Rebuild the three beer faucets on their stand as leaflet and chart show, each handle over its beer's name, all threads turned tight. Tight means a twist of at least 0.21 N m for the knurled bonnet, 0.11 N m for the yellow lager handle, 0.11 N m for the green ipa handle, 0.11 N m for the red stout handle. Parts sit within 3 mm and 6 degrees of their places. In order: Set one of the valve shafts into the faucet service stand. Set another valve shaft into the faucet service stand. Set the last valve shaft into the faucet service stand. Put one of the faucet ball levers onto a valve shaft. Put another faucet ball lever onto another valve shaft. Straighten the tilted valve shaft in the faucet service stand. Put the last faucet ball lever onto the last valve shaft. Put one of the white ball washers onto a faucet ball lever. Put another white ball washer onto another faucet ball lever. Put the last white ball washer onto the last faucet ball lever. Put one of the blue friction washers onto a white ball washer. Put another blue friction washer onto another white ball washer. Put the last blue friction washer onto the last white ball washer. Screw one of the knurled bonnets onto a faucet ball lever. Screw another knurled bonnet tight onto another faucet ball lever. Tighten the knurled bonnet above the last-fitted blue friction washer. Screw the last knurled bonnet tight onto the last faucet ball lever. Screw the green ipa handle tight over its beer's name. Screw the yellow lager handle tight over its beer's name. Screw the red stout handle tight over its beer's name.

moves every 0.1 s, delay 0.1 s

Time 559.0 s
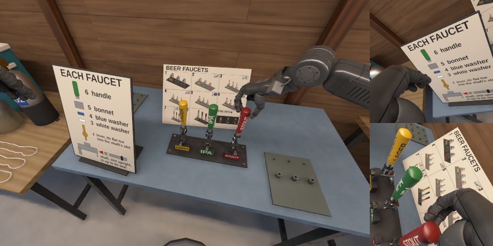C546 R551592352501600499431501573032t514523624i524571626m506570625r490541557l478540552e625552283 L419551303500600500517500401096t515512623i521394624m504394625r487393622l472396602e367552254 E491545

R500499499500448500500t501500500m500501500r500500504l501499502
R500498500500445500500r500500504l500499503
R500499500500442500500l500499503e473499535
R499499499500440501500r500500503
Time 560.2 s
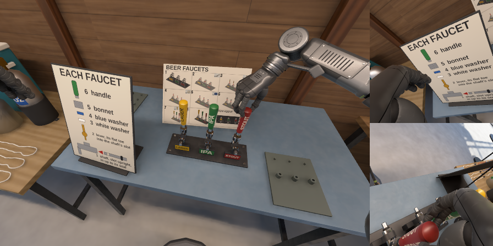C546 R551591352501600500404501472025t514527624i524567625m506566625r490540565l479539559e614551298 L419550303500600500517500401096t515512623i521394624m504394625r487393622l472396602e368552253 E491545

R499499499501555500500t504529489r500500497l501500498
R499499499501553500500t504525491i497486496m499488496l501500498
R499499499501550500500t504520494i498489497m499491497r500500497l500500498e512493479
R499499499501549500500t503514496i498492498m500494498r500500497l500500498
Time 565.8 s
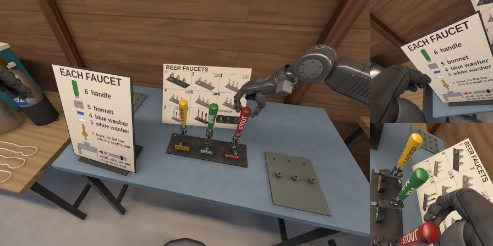C546 R551591352501600500422501562032t514524624i524570625m506570625r490540559l478540553e625552283 L419550303500600500517500401096t515512623i521394624m504394625r487393622l472396602e368552254 E491545

R500499500500446501500i499500500r500500502l500500502
R499499499500443501500m500501501r500500502
R499499499500440500500r500500502e466500539
R500499499500438500500r500500502l501500502
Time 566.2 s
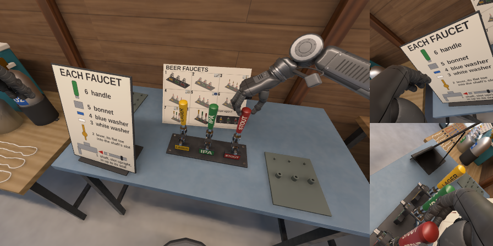C546 R551591352500600500400500494032t515523624i524570625m506570625r490540562l478540555e618553294 L419550303500600500517500401096t515512623i521394624m504394625r487393622l472396602e368552254 E491545

R500498499500451500500t500504500i500496500m500495500r500500504l501499504
R500499499500476500500t501509498i500496499m500495498r500500502l501499503
R501499499500507499500t502524493i499489497m500489496r500500499l500500499
R501500498500536498500t504538484i498483494m499484492r500500497l501500497e523497478
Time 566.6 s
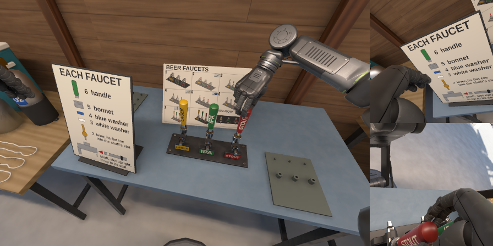C546 R551591351499600500423499436028t515525624i524568625m506568625r490540565l479539559e607553305 L419550303500600500517500401096t515512623i521394624m504394625r487393622l472396602e368552253 E491545

R500499498500553499500t505540481i497480493m499483492r500500497
R500499498500560500500t506539482i497480493m500482493r500500497l501501498
R499499498501560500500t506537484i498481494m500483494r500500497l500500498
R499499499501557500500t505533486i498483495m500485494l500500498
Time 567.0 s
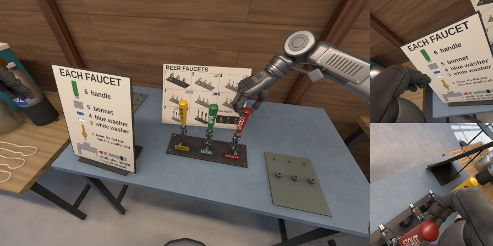C546 R551591352501600500400501491023t514528623i523567625m505566624r490540562l479539556e617552294 L419550303500600500517500401096t515512623i521394624m504394625r487393622l472396602e367552253 E491545

R498500499501554500500t504527490i498487496m500488495r500501497l500500498e519495470
R499500499501552501500t504519494i498491498m501493498l500501498
R499500499501550500500t503514497i499494499m501495499r500501497l500501498
R499500499500549500500t503510498i499496499m500497499l500501498
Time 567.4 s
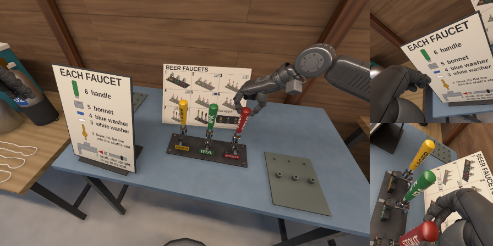C546 R552591352501600500421501561024t514528624i524567625m506566624r490541558l479540553e625551283 L419550303500600500517500401096t515512623i521394624m504394625r487393622l472396602e368552254 E491545

R498500499500549500500t503507498i499496499m500498499r500501498
R499501499500550500500t503506499i499497500m500499500l500501499
R499500500500555499500t503509498i499495499m500496499r499502500l500501500e482489528
R500500500501554499500t503517496i498491498m500492498r499501501
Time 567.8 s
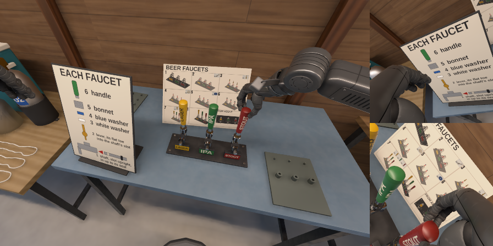C546 R552591351499600499476501597026t514527624i524568625m506567625r490542556l478541551e624550285 L419550303500600500517500401096t515512623i521394624m504394625r487393622l472396602e368552254 E491545

R500499500501536499500t504524492i498487496m500489496
hold
R500499500500503499500t503523493r500500499
Rt503521494i498488497m500490497
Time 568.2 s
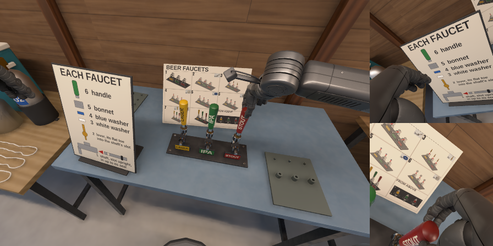C546 R552592351499600500526500597024t515528624i524567625m506566625r489543557l478542551e618547293 L419550303500600500517500401096t515512623i521394624m504394625r487393622l472396602e368552254 E491545

Rt503520494i498489497m500491497
Rt503517495i498491498m500492498
R500499500500498500500t501508498i499496499m500496499
R500499500500494500500t500501500i501500500m500500499
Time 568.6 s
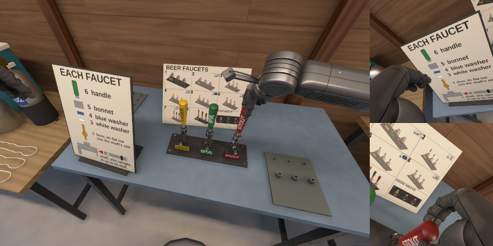C546 R552591351500600500526500597025t515527624i524568625m506567625r490543556l478542551e618547294 L419550303500600500517500401096t515512623i521394624m504394625r487393622l472396602e368552254 E491545

R500500500500479500500t500499500i500501500m500501500
R500500500500460500500t500499500i500502500m500502500
R500500500500449500500t500499500i500502500m500502500
R500499500500448500500t500499500i500502500
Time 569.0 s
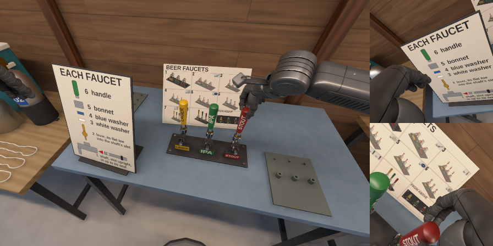C546 R552592352500600499490501599029t515524624i524569625m506569625r490543556l478542551e622549289 L419550303500600500517500401096t515512623i521394624m504394625r487393622l472396602e368552254 E491545

R500498500500450501500i500500499
R500498500500451501500i500499500
R500499500500451501500e499500501
R499499500500450501500t500499500r500499502l500499501
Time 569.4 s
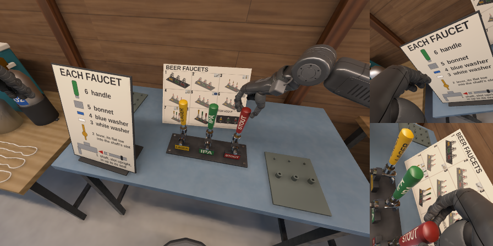C546 R551591352501600500429501571031t515524624i524570625m506570625r490543556l478542551e625551283 L419550303500600500517500401096t515512623i521394624m504394625r487393622l472396602e368552254 E491545

R499499500500449501500i500501500m500501500r500497503l500500503
R500499500500446500500
R500499499500443500500r500498503l500500503
R500498499500440500500r500501505l501498504e468500539
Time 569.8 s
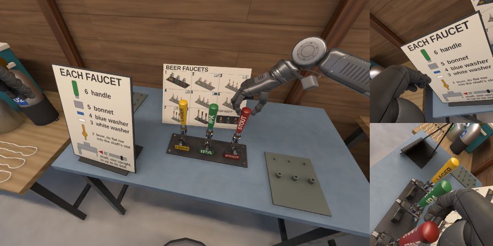C546 R552591352501600500400501508032t515523624i524570625m506570625r490540559l478542554e621552290 L419550303500600500517500401096t515512623i521394624m504394625r487393622l472396602e368552254 E491545

R500499499500439500500l501499503
R500498499500446500500t500504500i499496500m500497500r500501505l501498504
R499499499t501507499i499497500r500500502l501499502
R500499499500500499500t500501500i499500500m500500501r500500502
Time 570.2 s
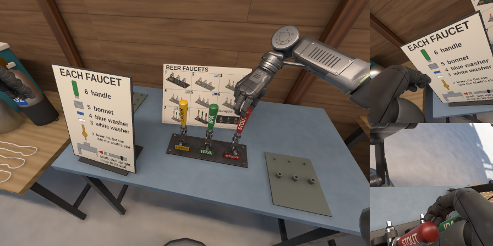C546 R552591351499600500422499437029t515525624i524569625m506569625r490540565l479539559e608552304 L419551303500600500517500401096t515512623i521394624m504394625r487393622l472396602e368552253 E491545

R501500498500531499500t500505499i500497499m500498499e521497480
R501500498500551499500t501521494i499489497m500490496r500500498l500500499
R501500498500560500500t504536486i498482495m499483493r500500497l500500497
R500499498501560500500t506538483i498481494m499483493r500500497l501500497
